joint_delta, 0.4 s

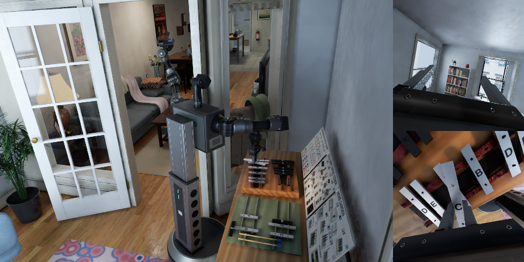R joints 87 30 -114 118 -68 -15 72, 428 -212 121, -1 0 -100, -97 -24 1, 21. L joints 125 50 -4 55 -60 80 139, 176 493 1026, -63 -71 33, -75 66 -3, 110. Torso joints 806. Base. Camera -1086 -1409 1241, 57 71 -40, 76 -64 -6

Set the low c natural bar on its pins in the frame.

R506405520275512590226491 L497500505503497498499500 T501 B500500500
